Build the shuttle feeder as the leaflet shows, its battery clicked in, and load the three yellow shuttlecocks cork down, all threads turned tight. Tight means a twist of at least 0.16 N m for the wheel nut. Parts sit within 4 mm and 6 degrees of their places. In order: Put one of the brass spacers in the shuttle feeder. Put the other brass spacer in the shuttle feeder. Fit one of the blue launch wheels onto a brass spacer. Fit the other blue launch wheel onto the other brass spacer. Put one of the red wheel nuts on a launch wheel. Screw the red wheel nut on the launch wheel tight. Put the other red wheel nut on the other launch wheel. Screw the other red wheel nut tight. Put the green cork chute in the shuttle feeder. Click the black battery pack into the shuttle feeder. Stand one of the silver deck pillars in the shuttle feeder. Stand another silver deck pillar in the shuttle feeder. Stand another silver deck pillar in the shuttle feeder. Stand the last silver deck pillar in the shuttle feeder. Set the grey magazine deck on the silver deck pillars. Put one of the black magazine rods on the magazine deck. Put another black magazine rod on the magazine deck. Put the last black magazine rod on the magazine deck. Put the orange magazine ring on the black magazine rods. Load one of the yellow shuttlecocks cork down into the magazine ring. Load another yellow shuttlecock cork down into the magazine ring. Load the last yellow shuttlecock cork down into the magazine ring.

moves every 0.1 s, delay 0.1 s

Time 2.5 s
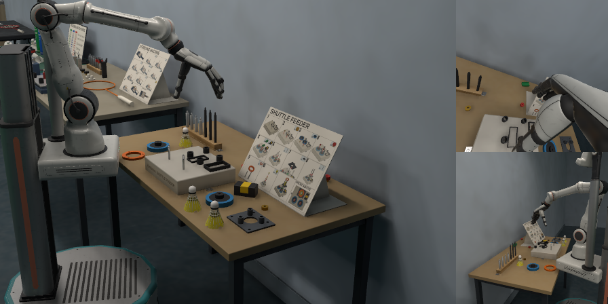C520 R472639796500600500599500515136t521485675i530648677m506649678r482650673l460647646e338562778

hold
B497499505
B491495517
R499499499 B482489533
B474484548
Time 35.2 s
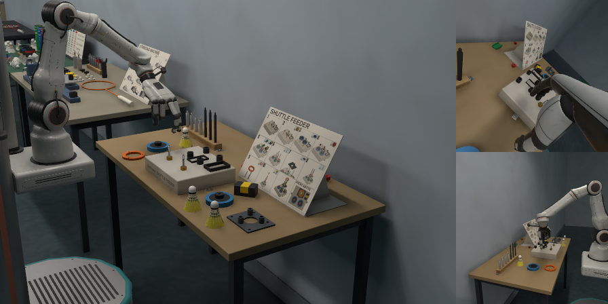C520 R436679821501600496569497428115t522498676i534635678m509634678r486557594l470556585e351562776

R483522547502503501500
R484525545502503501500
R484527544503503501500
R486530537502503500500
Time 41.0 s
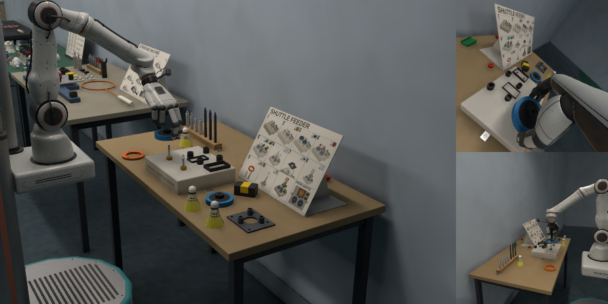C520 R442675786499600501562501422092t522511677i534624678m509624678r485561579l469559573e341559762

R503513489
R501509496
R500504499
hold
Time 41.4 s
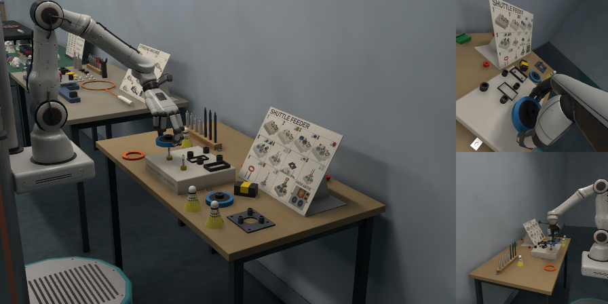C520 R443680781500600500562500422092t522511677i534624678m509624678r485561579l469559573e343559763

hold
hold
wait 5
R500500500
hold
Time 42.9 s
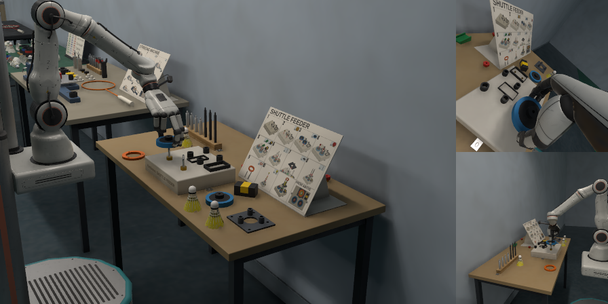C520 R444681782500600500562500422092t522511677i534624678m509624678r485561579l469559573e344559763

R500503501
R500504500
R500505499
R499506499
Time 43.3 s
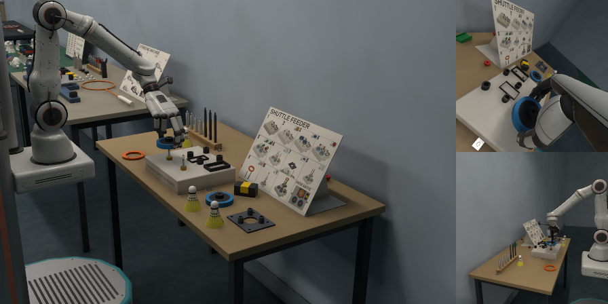C520 R444682782500600500562500422092t522510677i534624678m509624678r485561579l469559573e345559764

R499507499
R499507499
hold
R498507499
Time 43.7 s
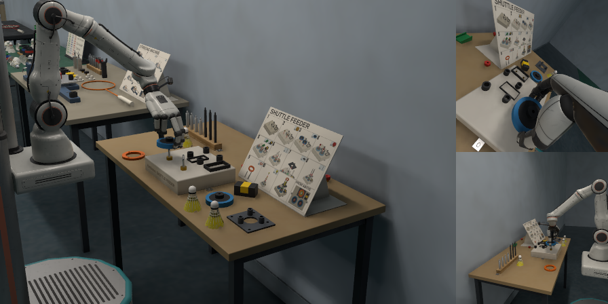C520 R444682782500600500562500422092t521510676i534623678m509623677r485561579l469559573e346559764

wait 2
R498505499
R498503499
R499500499
R499496499
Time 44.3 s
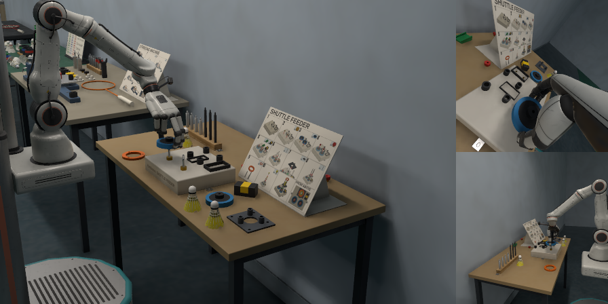C520 R444682782500600500562500422092t522510676i534623678m509624678r485561579l469559573e345559764

R499495499
R499494500500500500500
R500496500
hold
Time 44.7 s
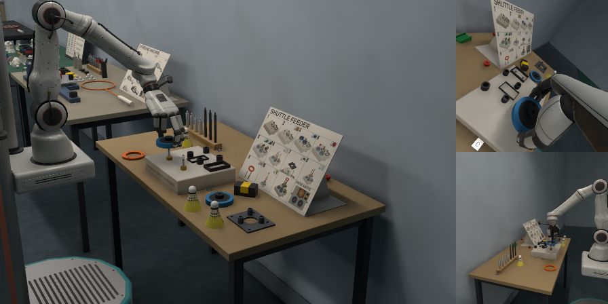C520 R444681782500600500562500422092t522510677i534623678m509624678r485561579l469559573e344559764

hold
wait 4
R499500499
hold
R500501498
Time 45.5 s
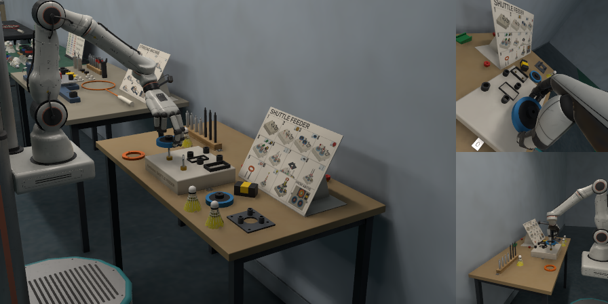C520 R444681782500600499562500422092t522510677i534623678m509624678r485561579l469559573e344559764

R500502498
R499503499
R499504500500500499500
R500505500
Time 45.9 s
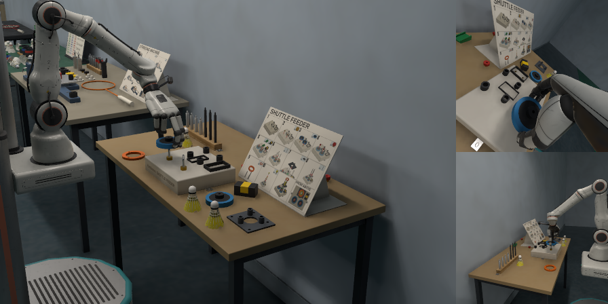C520 R444682782500600499562500422092t522510677i534623678m509624678r485561579l469559573e345559764

R500505499
R500503499
R499502500
hold
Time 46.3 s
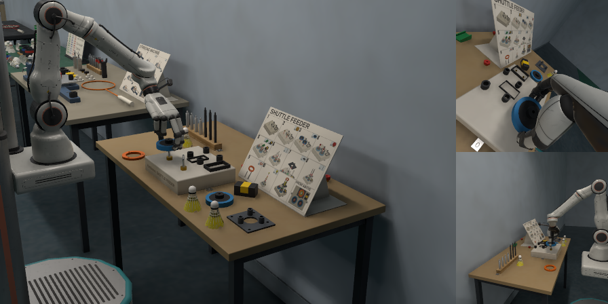C520 R444684782500600499562499422092t522510677i534623678m509624678r485561579l469559573e346559764

R500500499
hold
hold
R500502500
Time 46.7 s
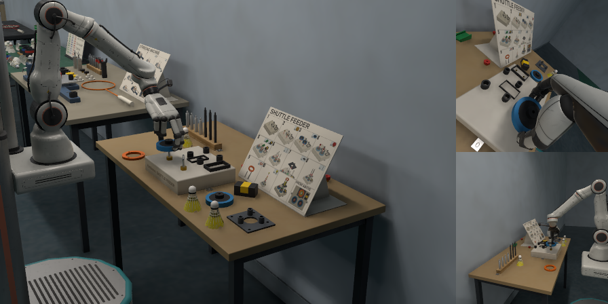C520 R444684782500600499562499422092t522510677i534623678m509624678r485561579l469559573e346559764

R500507500
R500513500
R500516499
R499517499
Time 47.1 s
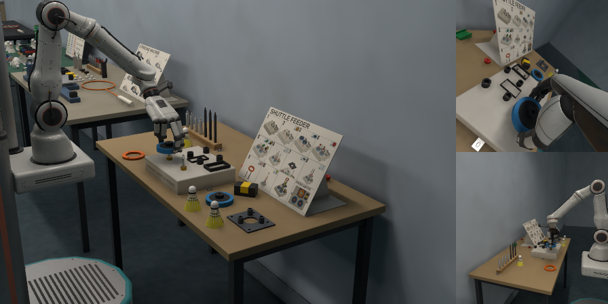C520 R444687782501600499562499422092t520510676i533623678m509623678r485561579l469559573e348560766

R498522499
R499517499
R500505500t499521499m500490499
hold
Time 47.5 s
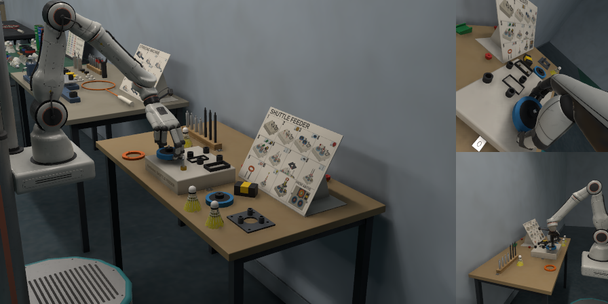C520 R444694782500600499562499422092t522510676i534623678m509623678r485561579l469559573e352561768

hold
R499495499
R499491499
R499484499
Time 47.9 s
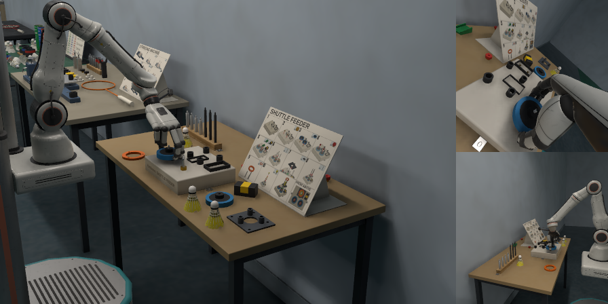C520 R444693782500600499562499422092t521510676i534623678m509624678r485561579l469559573e351560767

R500479499
R499478499
R499479499
R500483500
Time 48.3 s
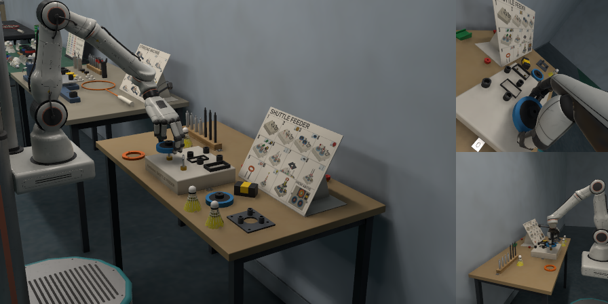C520 R444686782501600500562499422092t521510676i534623678m509624678r485561579l469559573e347560765

R500488500
R500494500
hold
hold
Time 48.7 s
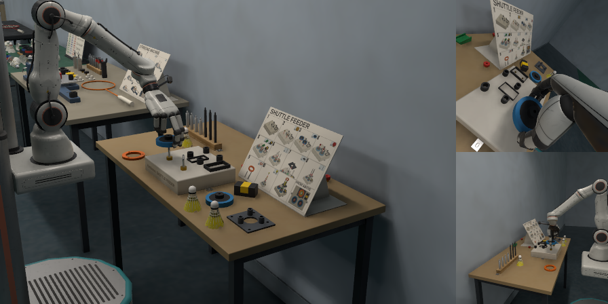C520 R444681782500600499562499422092t521510676i534623678m509624678r485561579l469559573e344559763

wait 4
R500500499
R500501500
R500502500
R500503500499500499500
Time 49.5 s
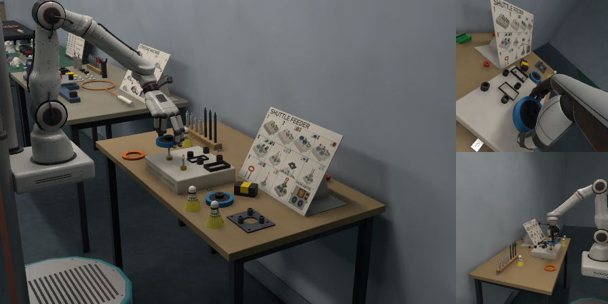C520 R444682782500600499562499422092t521510676i534623678m509624678r485561579l469559573e345559764

R500504500
R500504500
R500504500
R500505499
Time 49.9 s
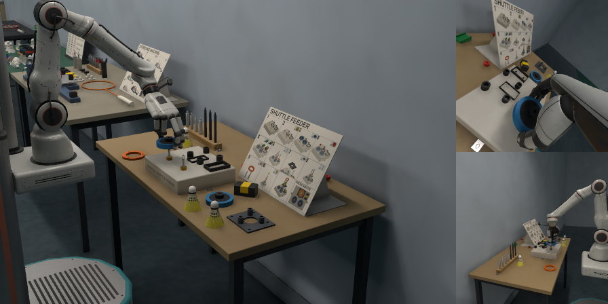C520 R444683782501600499562498422092t521510676i534623678m509624678r485561579l469559573e346559765

R500505499
R500503500
hold
hold
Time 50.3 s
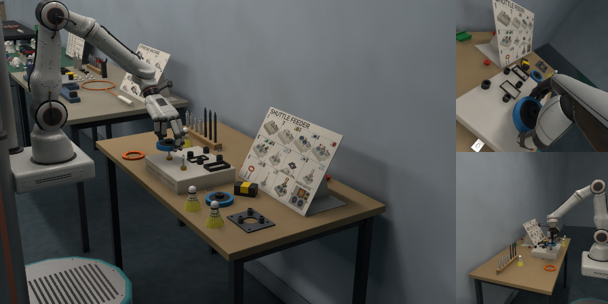C520 R444685782501600499562498422092t520510676i534623678m509624678r485561579l469559573e347560765

hold
R500502499
R500506499
R500513499
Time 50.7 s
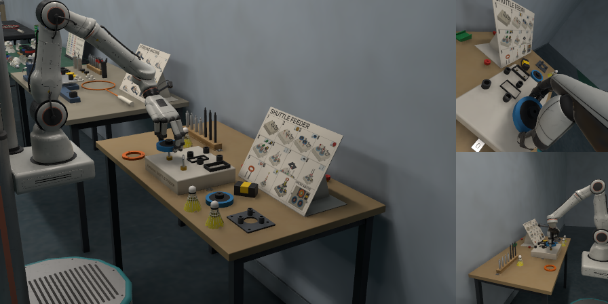C520 R444686782501600499562498422092t520510676i534622678m509624678r485561579l469559573e347560765

R500517499
R499518500
R498522499
R499516499
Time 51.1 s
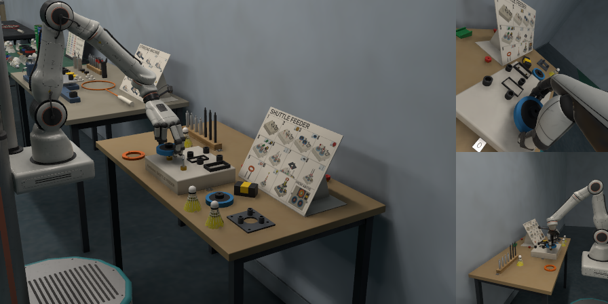C520 R444693782501600499562498422092t520510676i534622678m509624678r485561579l469559573e351560767

R500504499
hold
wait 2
Rt500510500i500496500m500495500
Rt500501500i500499500m500499500
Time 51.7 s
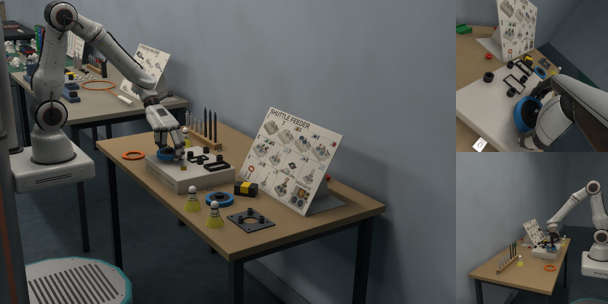C520 R444695782501600499562498422092t520510676i534622678m509624678r485561579l469559573e353561769

Rt500499500i500501500m500501500
Rt500499500i500502500m500502500
Rt500499500i500503500m500502500
Rt500498500i500503500m500503500
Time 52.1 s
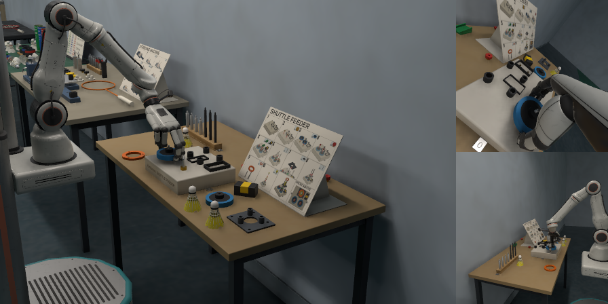C520 R444695782501600499562498422097t520507676i534624678m509626678r485561579l469559573e353561769

Rt501493500i500506500m500506500r500497504l501498503
Rm500505500r501496505l501496505
Rt501496500r500497510l501498507
R499496500l500499505
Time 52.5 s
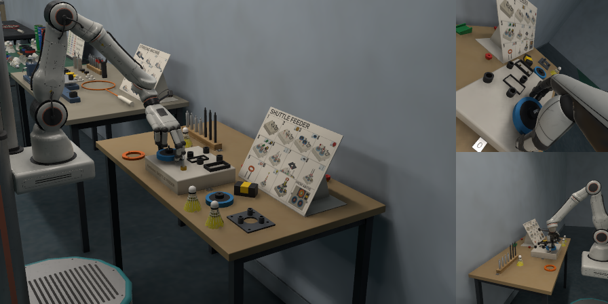C520 R444695782501600499562498422108t521501676i534630678m509631678r486558584l469556576e353561769

R499491500t500501500r500499505l501500503
R500482499i499501500r500500503l501500502
R501475499t500499500i499502500m500501500r500500503l501500502
R505472495500501501500t500497500i500504500m500503500r500500503l500500503
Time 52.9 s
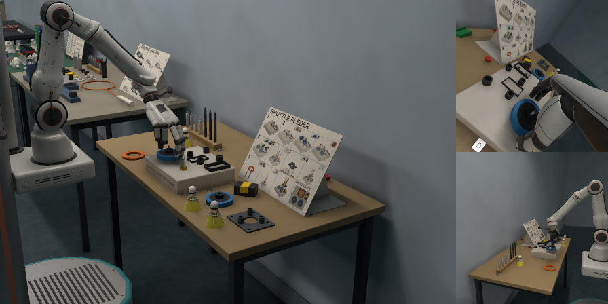C520 R444688782501600499562498422109t521501676i533631678m509632678r486557592l470556582e349560766

R512473490500502501500m500503500r500500502
R522479482500503500500l500500502
R530486475500504500500
R536495470500504500500
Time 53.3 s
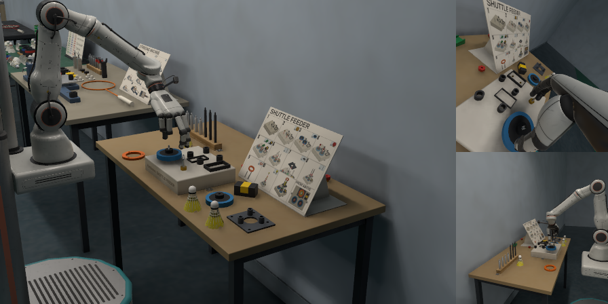C520 R453679775500600499559499419115t521498676i534634678m509634678r486557594l469556584e349560765

R539501468500504500500
R539506466500504500500
R538508466499504499500
R537509465499504498500
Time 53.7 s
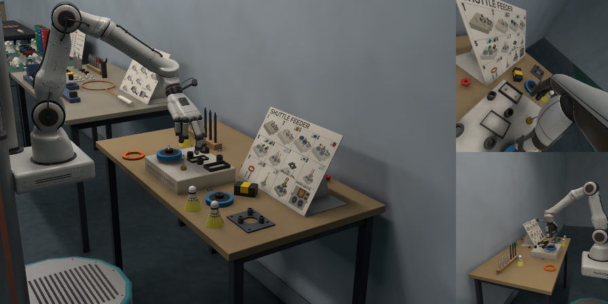C520 R470681761499600500554501416115t521498676i534634678m509634678r486557594l469556584e363563765

R535509463499505498500
R532510461499505499500
R529511459499504499500
R525512456500504498500
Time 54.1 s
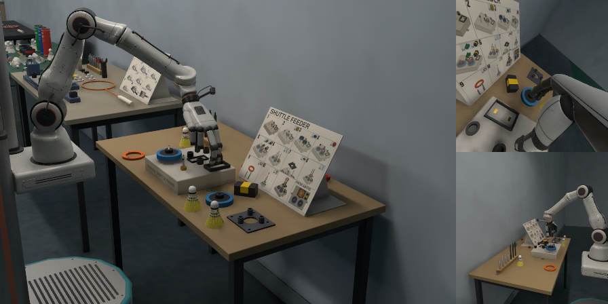C520 R485686744498600500548501413115t521498676i534634678m509634678r486557594l469556584e376569763

R520513455500504498500
R515515454499504498500
R512519455499504499500
R509522461499504499500
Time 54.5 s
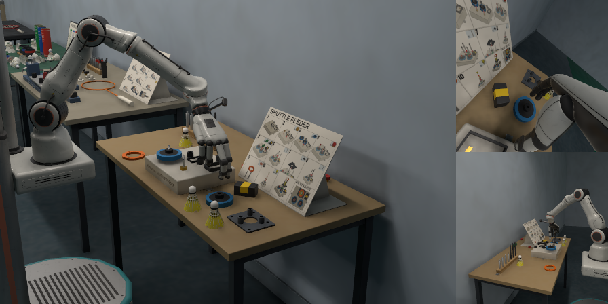C520 R493692724498600501543502410115t521498676i534634678m509634678r486557594l469556584e386574756

R506525470499503499500
R503522481499502499500
R501516490
R500508497499501498500
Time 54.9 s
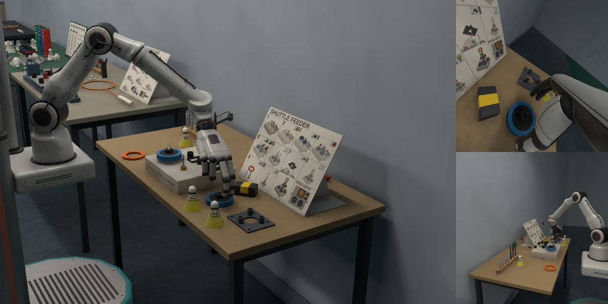C520 R495701715498600501540502408115t521498676i534634678m509634678r486557594l469556584e392579753

hold
hold
R499499501499500500500
hold
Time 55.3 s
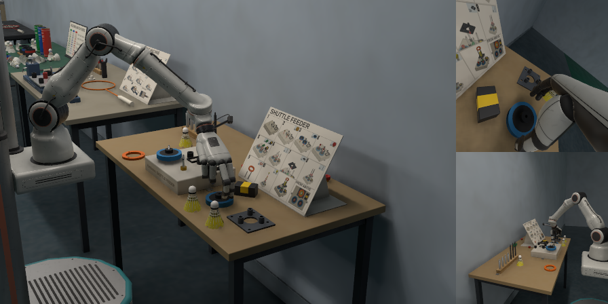C520 R495703715500600500540500408115t521498676i534634678m509634678r486557594l469556584e393579752

hold
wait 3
R499498501
hold
hold
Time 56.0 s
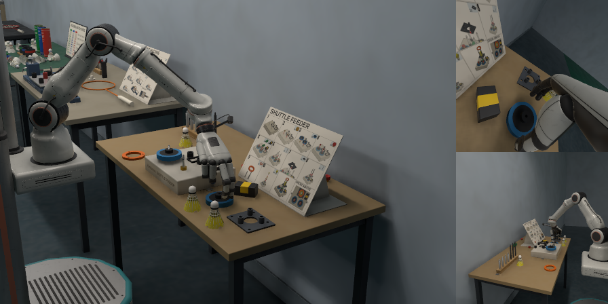C520 R495702715500600500540500408115t521498676i534634678m509634678r486557594l469556584e393579753

hold
R499501500
R499504501
R498510501
R498515501
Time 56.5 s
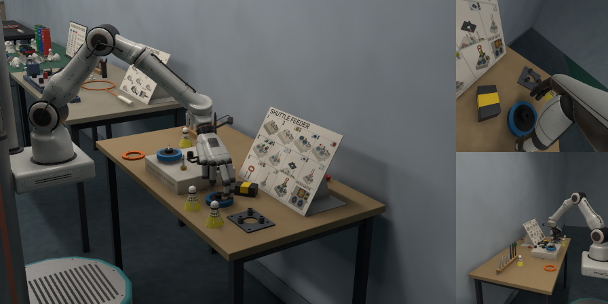C520 R495705715499600500540500408115t521498676i534634678m509634678r486557594l469556584e394580753

R499516500
R499515500t500504500i500498500m500497500
R499510500t500510500i500492500m500492500
R499506500t500513500i500489500m500488500
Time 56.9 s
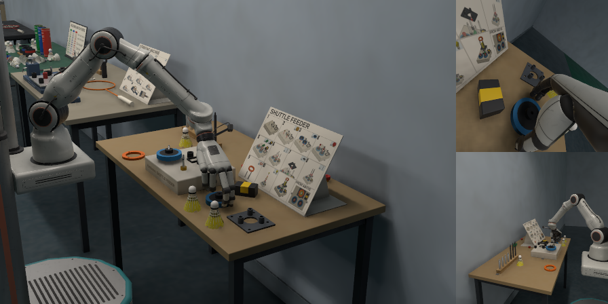C520 R495711715499600500540500408107t521503676i534631678m509631678r486557594l469556584e397583752

Rt500513500i500489500m500488500
Rt500505500i500490500m500495500
Ri499500500m500499500
Rt501511500i499498500m500496499r500501497l501500498
Rt501519500i499495500m500492499r500500496l501501496
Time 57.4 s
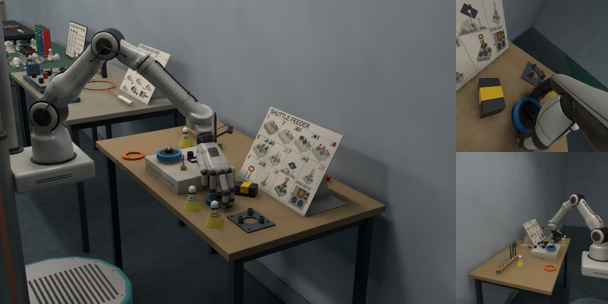C520 R495712715499600500540500408094t521508676i534623678m509624678r486557594l469556584e397583752

Rt501521500i500492500m500491499r500500496
Rt501521499i500490500m500489499r500500496l501501496
Rr500500496l501501497
R499498500i499490500r500501496l501501497
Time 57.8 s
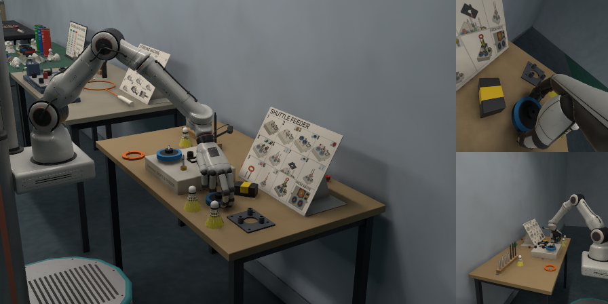C520 R495712715499600500540500408092t522511677i534623678m509624678r486557588l470557579e397583752

R499495501t500520499r500501496l500501497
R498491501500501500500
R496483504500503500500r499501496l500501497
R493475508500505500500
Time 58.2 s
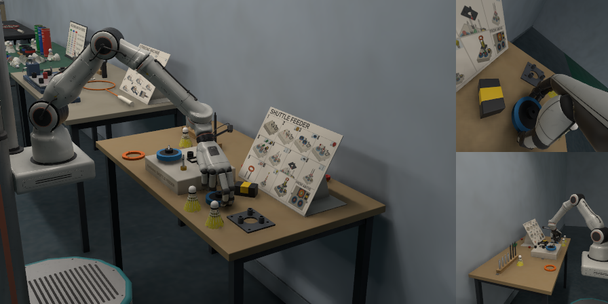C520 R494710715499600500539500408092t521511677i534623678m509624678r486558584l470558576e395582753

R487468515500507500500r499501497l500501497
R481465521500510500500
R476465527500511500500r500502498
R473466531500512501500
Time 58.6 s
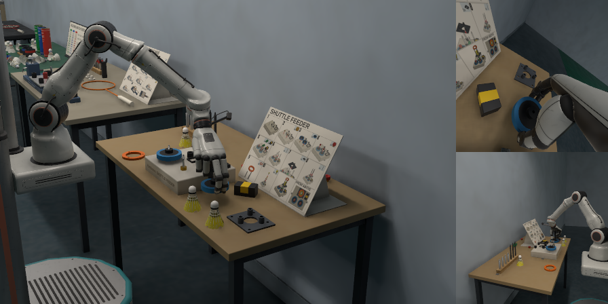C520 R490699721500600500529500404092t521511677i534623678m509624678r486559581l469559573e389576756

R471468534500512501500
R470469535501512502500
R469471535501513502500
R469474536501513502500
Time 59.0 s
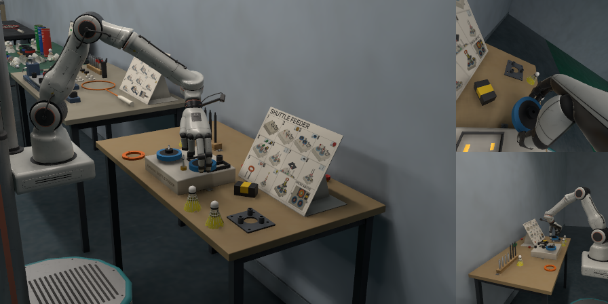C520 R476683737501600500509500400092t521511677i534623678m509624678r486560580l469559572e376568763

R469480536501512502500
R471487533501510502500
R477497526500508502500
R483507518500505502500
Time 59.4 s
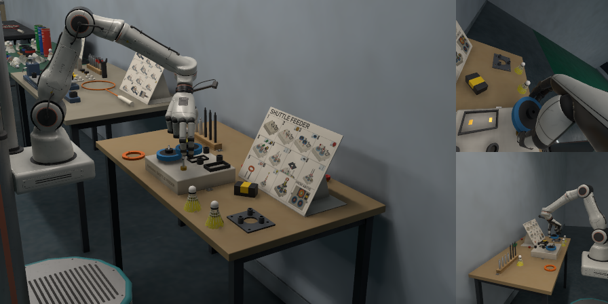C520 R463676752501600500492500400092t521511677i534623678m509624678r486560580l469559572e370566767

R491511510501502501500
R496510504
R499505500501500501500
R499501499
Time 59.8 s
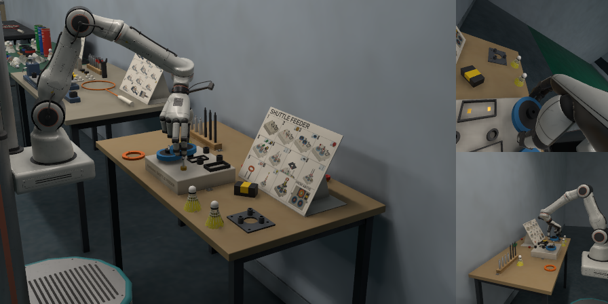C520 R460679756500600499489499401092t521511677i534623678m509624678r486560580l469559572e370566767

hold
hold
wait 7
R499500499
R500501499
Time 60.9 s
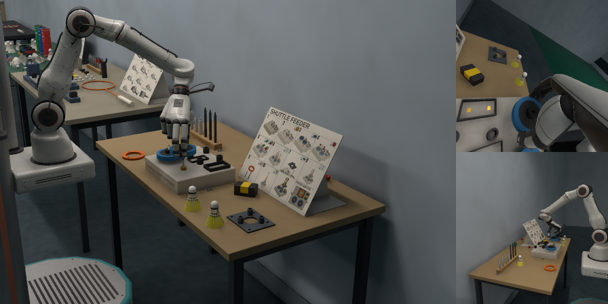C520 R460680755499600500489500401092t521511677i534623678m509624678r486560580l469559572e371566767

R500502499501500499500
R500503499
R499503499
R499504500
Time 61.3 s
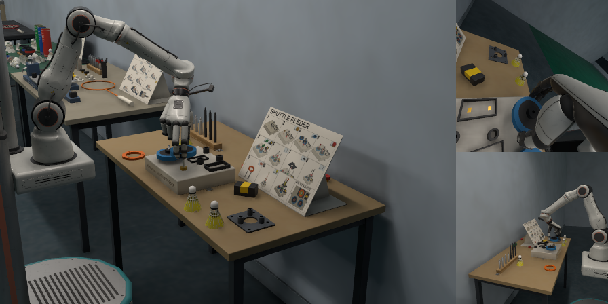C520 R460682755500600501489501401092t521511677i534623678m509624678r486560580l469559572e371566767

R499504500
R499504500
R499503500
R499502500
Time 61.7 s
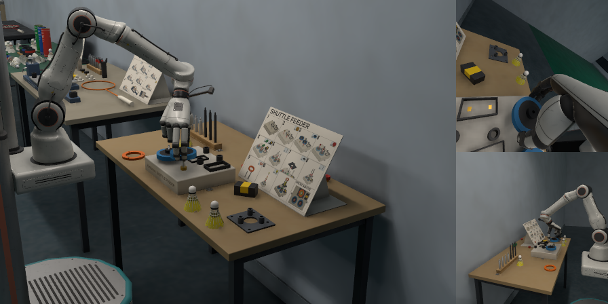C520 R460684755500600501489501401092t521511677i534623678m509624678r486560580l469559572e372567768

hold
hold
hold
R500503499
R500507499
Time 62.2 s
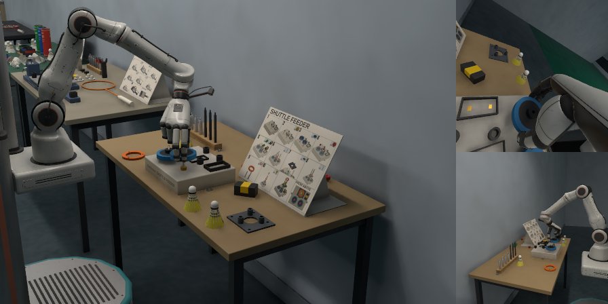C520 R460684755500600501489501401092t521511677i534623678m509624678r486560580l469559572e372567768

R499513500
R499516500
R499516500
R499513500
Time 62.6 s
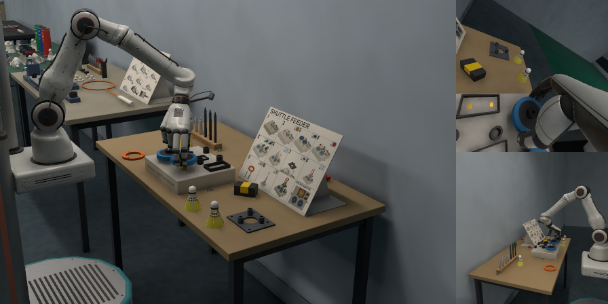C520 R460691755500600501489501401092t521511677i534623678m509624678r486560580l469559572e376569768

R499509500
R499504499
hold
hold
